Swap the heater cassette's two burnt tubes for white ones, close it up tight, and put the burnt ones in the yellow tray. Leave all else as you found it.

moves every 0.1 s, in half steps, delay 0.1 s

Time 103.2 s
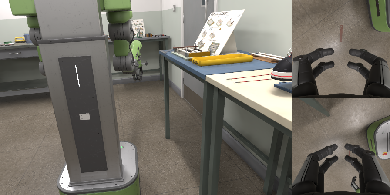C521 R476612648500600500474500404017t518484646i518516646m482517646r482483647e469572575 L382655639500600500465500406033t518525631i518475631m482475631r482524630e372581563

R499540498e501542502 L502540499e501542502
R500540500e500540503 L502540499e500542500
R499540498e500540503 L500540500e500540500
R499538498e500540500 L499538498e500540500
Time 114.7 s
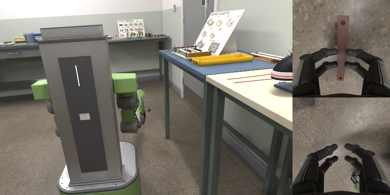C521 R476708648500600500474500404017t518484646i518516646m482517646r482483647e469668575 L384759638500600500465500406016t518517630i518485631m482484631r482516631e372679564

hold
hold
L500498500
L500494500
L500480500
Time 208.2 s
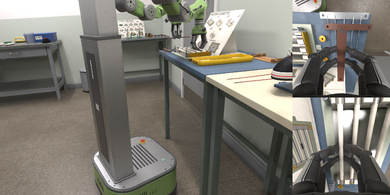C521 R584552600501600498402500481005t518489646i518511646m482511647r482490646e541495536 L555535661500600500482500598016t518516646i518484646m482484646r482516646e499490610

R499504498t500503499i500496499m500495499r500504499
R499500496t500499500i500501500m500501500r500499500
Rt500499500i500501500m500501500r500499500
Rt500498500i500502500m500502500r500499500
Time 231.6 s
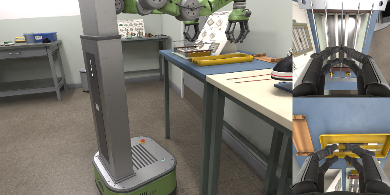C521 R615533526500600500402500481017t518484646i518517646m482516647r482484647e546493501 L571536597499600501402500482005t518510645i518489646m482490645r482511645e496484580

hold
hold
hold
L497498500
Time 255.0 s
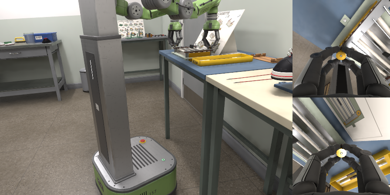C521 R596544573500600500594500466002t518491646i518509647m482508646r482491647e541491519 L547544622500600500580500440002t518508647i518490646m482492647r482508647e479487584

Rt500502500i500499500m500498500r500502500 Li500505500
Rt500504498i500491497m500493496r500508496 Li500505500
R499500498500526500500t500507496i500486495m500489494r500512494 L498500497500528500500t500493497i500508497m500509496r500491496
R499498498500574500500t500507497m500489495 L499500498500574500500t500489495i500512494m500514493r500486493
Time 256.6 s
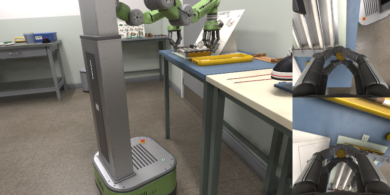C521 R595545573500600500402500478000t519494646i518502644m482504646r482497645e542500520 L546545622500600500400500508000t519499645i518493647m482498645r482505647e480498585

R498498497500620500500 L499498496500620500500
R498498497500620500500 L498496497502620499500
R498498497500620500500 L499498496502620499500
R498498497500620500500 L498498497501620502500
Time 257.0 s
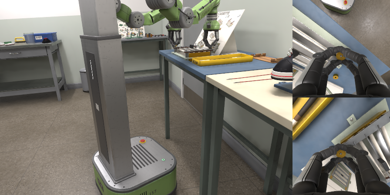C521 R596545573500600500422500562000t519494646i518502645m482505646r482497645e542503520 L547545622501600500444500583000t519499645i518493646m482498645r482506647e481502585

R498498497500620500500 L498496497501620502500
R498498497501620502500 L498496497501620502500
R498496497501620502500t500516492 L498496497502620499500
R496496495500620500500 L498498497500620500500e504502502
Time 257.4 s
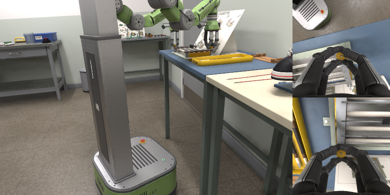C521 R596545573500600500500500600000t519494646i518502645m482505646r482498645e543505520 L547544622500600500529500596000t519499645i518492646m482500644r482507648e482505585

R498498497500620500500 L498498497501620502500
R496498498500620500500e504502502 L498498497501620502500e503498500
R496496498500620500500r500519489 L498498497500620500500
R498496497500620500500 L498498497500620500500
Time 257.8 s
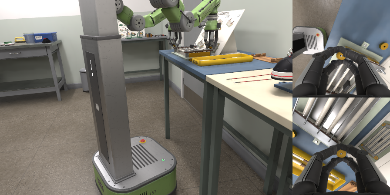C521 R596545573500600500578500563000t519495646i518502645m482506647r482498645e543506521 L547544622500600500593500537000t519499645i518493647m482500644r482508648e482505585

R498496497500594500500t499512494i500484491m500479489r500516491 L498498497502594499500t500490494i500521489m500516491r500476487
R498496497500546500500t499503497i500495496m500490494r500505496 L499496498502546499500t500500498i500510495m500503497r500489493
R498494497502486499500t499493500i500508501m500505499r500491501 L499494498500486500500t499512501i500497499m500489502r500503498
R498494497502426499500t499489501i500513502m500509500r500486502 L498496497500426500500t499516502i500492500m500484503r500508499
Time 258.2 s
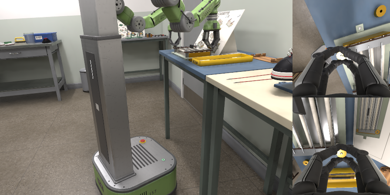C521 R595545573500600500599500516000t519495645i518503644m482507647r482498645e543507521 L547544622501600500599499486000t519501645i518493646m482499644r482507647e482506586

R498494497500390500500t500487502i500514502 L498494497500392500500i500490501m500485503
R498498497500380500500t500493501i500511501r500491501 L498498497500382500500t500510501i500492501m500489502r500508501
R500498500500380500500t500499500i500504500r500497500 L500500500500380500500t500502500i500497500m500496500r500503500
R500500500500380500500i500500501 L500500500499380498500m500499500
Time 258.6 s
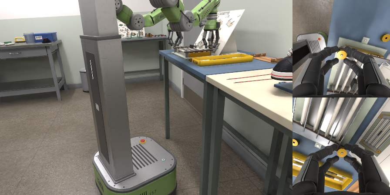C521 R595544572500600500559500581018t518483647i518517646m482515647r482484647e543505521 L546544621500600500580500560017t518517647i518484647m482484647r482516647e481502585

R500500500500380500500i500498500 L500498500499380498500e499488498
R499500498500380500500e500496500 L499498498500380500500
R499496498500380500500 L499498498500380500500
R498498497500380500500 L496500498500380500500
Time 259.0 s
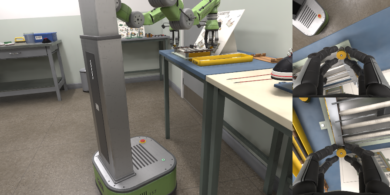C521 R595544573500600500474500596016t518484647i518516647m482516647r482484646e543504520 L547544622500600501503499600016t518516647i518484646m482484647r482516647e481499585

R499496498500380500500 L499498498499380498500
R498500497500380500500 L499498498499380498500
R497498500502380499500 L499498498500380500500
R499500498502380499500 L499498498500380500500
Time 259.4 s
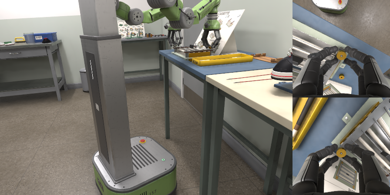C521 R595544572499600500408499540016t518484647i518516647m482516647r482484646e542502520 L547544622500600500424500565016t518516647i518484646m482484647r482516647e480494584

R499498498500380500500 L499498498499380498500
R499498498499380498500 L499498498499382498500
R497498500502380499500 L499498498500382500500
R499498498500382500500e500494500 L497500500500380500500e500486500
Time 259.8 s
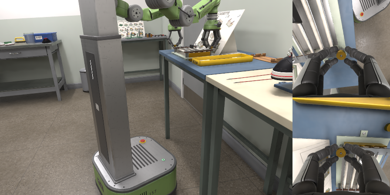C521 R595544573500600500412500453016t518484647i518516647m482516647r482484646e542499520 L547544622500600500402500482016t518516647i518484646m482484647r482516647e479489584

R499498498500380500500 L497500500499380498500
R499500498500380500500 L499498498499380498500e500498500
R499498498502380499500e499492498 L499498498500380500500e503504500
R499498498502380499500e500502500 L499498498500380500500e503502500
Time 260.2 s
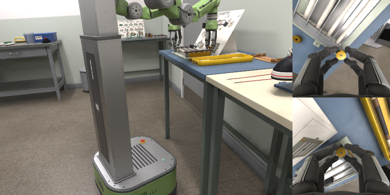C521 R596544572500600500481500402016t518484647i518516647m482516647r482484646e542497519 L546544622500600500453500412016t518516647i518484646m482484647r482516647e479488584

R498500497500380500500t500505500i500495500m500494500r500505500e502504503 L499498498500380500500t500494500i500504500m500506500r500495500e500502500
R499498498500380500500 L499498498500380500500
R499498498502380499500t500505500i500495500m500494500r500505500 L499500498500380500500t500494500i500504500m500506500r500495500e500500500
R498500497500380500500t500505500i500495500m500494500r500505500 L498500497502380499500t500494500i500505500m500506500r500495500
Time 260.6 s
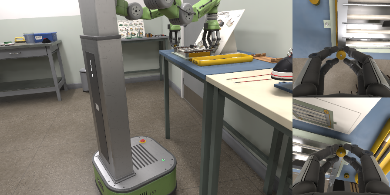C521 R596544573500600500565500424008t518488647i518512647m482511647r482488647e541496519 L547544622500600500540500408008t518511647i518487646m482488647r482512647e479488584

R499500498500408500500t500505500i500495500m500494500r500505500 L499500498502408499500t500494500m500506500r500495500
R497500500500454500500t500499500i500500499r500505500 L499500498500454500500t500500499i500505500m500506499r500495500
Rt500501500i500499500m500498499r500503500 Li500505500r500495500
Rt500506497i500491496m500490495r500508496 Li500505500
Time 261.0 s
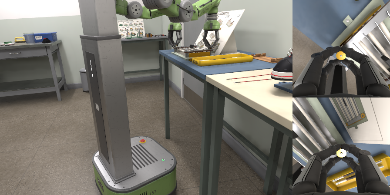C521 R595544573500600500595500468002t518492646i518509647m482507648r482492647e541495519 L547544622500600500581500442000t518508647i518491647m482493647r482508647e479487584

Rt500511496i500484494m500484492r500514493 Lt500495499i500504498m500506497r500495497
Rt500511495i500483492m500482491r500516492 Lt500489496i500512494m500515493r500486493
Rt500510495i500483492m500482491r500516492 Lt500484493i500519489m500522488r500479488
Ri500484493m500486493r500512494 L499498496t500485492i500521488m500524487r500478487
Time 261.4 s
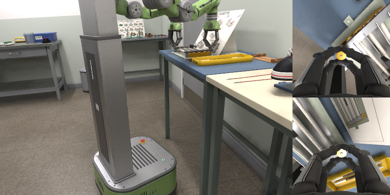C521 R595544573500600500595500468000t519495646i518507646m482503646r482496645e541495519 L547545622500600500581500441000t519504645i518496645m482494647r482506646e479487584

Rt500509496 L499496496t500489495i500515492m500519490r500483491
Lt499491496i500514493m500517491r500485492
Ri500484492 Lt499490495i500516491m500520489r500483491
Rr500513493 Lt499489494i500518490m500522488r500482490
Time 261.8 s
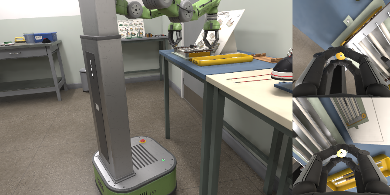C521 R595544573500600500595500468000t519495646i518507646m482503646r482496645e541495519 L547544622500600500581500441000t519502645i518496645m482496646r482502645e479487584

R499498498500508500500t500510495 L498496497500508500500t499488493i500519489m500523487r500481489
R499498498500550500500 L498496497500550500500
R498498497500594500500r500513494 L498498497500594500500
R496498498500616500500t499509496i500485492m500483491r500515493 L498498497500616500500
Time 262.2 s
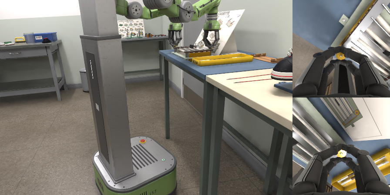C521 R596544573500600500577500437000t519498645i518504645m482503646r482497644e541496519 L547545622500600500555500417000t519501644i518495646m482496647r482503645e479488584

R496498498500620500500t499510495i500483491m500480489r500517492 L498496497500620500500
R498498497502620499500t499512494i500481489m500478487r500519490e502506503 L498496497500620500500e504524502
R498498497502620499500i500480489m500477487r500519489 L499496498502620499500
R498498497500620500500t499513493 L500496497500620500500
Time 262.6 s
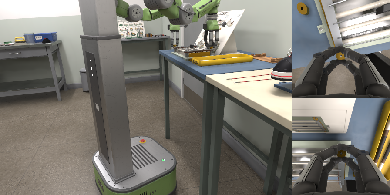C521 R596544573500600500500500400000t519497645i518504645m482503646r482497645e542498519 L546544621500600501470501405000t519501644i518494646m482497646r482503645e479492584

R498498497500622500500 L500498497500622500500
R498498497500622500500 L500498497500622500500
R498498497501620502500 L500496497500620500500r500480489
R499498498501620502500 L500496497500620500500
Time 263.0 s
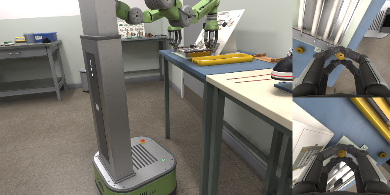C521 R595544573500600500421500438000t519496646i518503645m482503647r482497645e542501520 L546545622500600500407500464000t519501644i518495646m482497646r482503645e480496584

R499498498500620500500 L499496496500620500500
R498498497500620500500 L501496494500620500500
R498498497500620500500 L501498494500620500500
R498498497500620500500 L499498496502620499500
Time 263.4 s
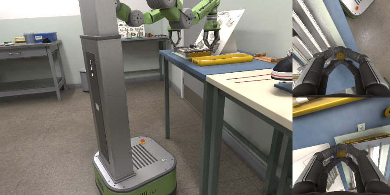C521 R596544573500600500403500523000t519496646i518503645m482503647r482497645e542503520 L547545622500600500414500550000t519501644i518495646m482498646r482505646e480499585

R498498497500620500500 L499496496503620500500
R498498497501620502500 L499496496501618502500
R498498497501620502500m500477486 L499498496501620502500m500520488
R498498497500620500500e504500502 L499498496500620500500r500477487e509522506
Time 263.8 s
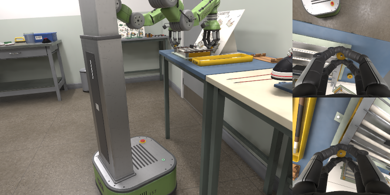C521 R596544573500600500457500590000t519496646i518503645m482503647r482497645e543505521 L547545622500600501485499599000t519501644i518495646m482499646r482506647e481502585

R498498497500620500500 L499496496500620500500
R496498495500620500500e501500502 L498496497500620500500e505502504
R496498495501620502500 L500498497501620502500
R498498497501620502500 L500498497501620502500e504496502
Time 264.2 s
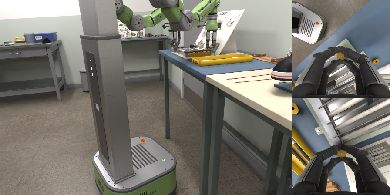C521 R596545573500600500543500590000t519497645i518503645m482504647r482497645e543506521 L547545622500600500568500574000t519501644i518494646m482499645r482507647e482505585

R496498498500620500500 L499496496500620500500
R496498498500620500500e502502503 L499498496500620500500i500521488e503504500
R498498497500612500500m500476486r500518490 L500498497502612499500t499490494
R498496497500570500500t499507496i500487493m500484491r500511494 L499496496502570499500t499495497i500514492m500512492r500483490
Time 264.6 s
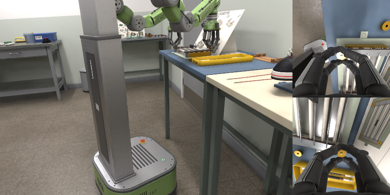C521 R596545573500600500597500525000t519497645i518504646m482505647r482498644e543507521 L546544622500600500600500495000t519500644i518494646m482498646r482508647e482505585

R498494497500518500500t499496499i500501498m500499496r500497499 L499494496500518500500t499507501i500501498m500498498r500497496
R498494497500454500500t499488501i500511501m500510499r500487502 L501494494500454500500t499514502i500491500m500488501r500507499
R498494497503404500500t499486502i500514501m500511500r500486502 L501494494500406500500t499515503i500489502m500487502r500508500
R498494497503382500500t500487502i500513502m500513502r500487503 L499494496500382500500t500513502i500488502m500487502r500511502
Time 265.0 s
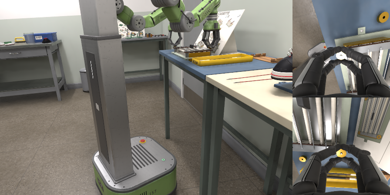C521 R596544573500600500588500548008t518487646i518511646m482511646r482489645e543506521 L547544622500600500598500519008t518513646i518489646m482489646r482511646e482504585

R498498497500380500500t500496501i500506501m500509502 L498498497499378498500t500504501i500491502m500494501r500505501
R500500500499380498500i500501500m500503500r500498500 L497500500499380498500i500497500m500498500
R500500500500380500500t500502500i500499500m500499500r500501500 L498500501500380500500t500498500i500501500m500501500
R500498500500380500500 L500500500500380500500
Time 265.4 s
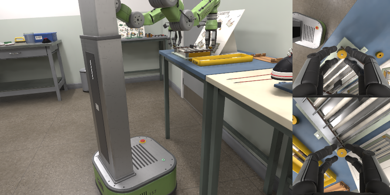C521 R595544572500600500518500598018t518483647i518517647m482518647r482483647e543504521 L547544621500600500546500589018t518517647i518482647m482483647r482516647e481499585

R499498498500380500500 L499500498500380500500e499488498
R498498497500380500500 L498498497500380500500
R498498497502380499500 L499498498499380498500
R498500497502382499500 L497500500499380498500
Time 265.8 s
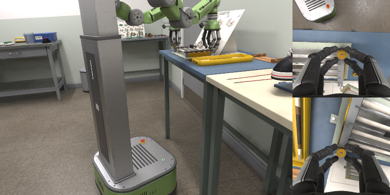C521 R595544572500600500434500575016t518484647i518516647m482516647r482484647e542502520 L547544621500600500459500591016t518516647i518484647m482484647r482516647e480496584

R499498498500382500500 L499498498500382500500
R499498498499380498500 L499498498500382500500
R497498500500380500500 L499498498500380500500
R499498498500380500500 L499498498499380498500
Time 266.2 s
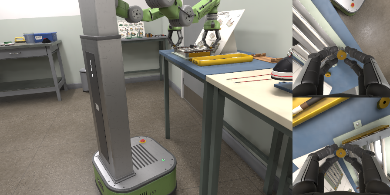C521 R595544572500600500400500496016t518484647i518516647m482516647r482484647e542499520 L547544621500600500403500526016t518516647i518484647m482484647r482516647e480491584

R499498498502380499500e500494500 L499498498499380498500e500488500
R499498498502380499500 L497498500499380498500
R499500498500382500500 L497498500500380500500
R499498498500380500500e502492503 L499498498500380500500e501494502
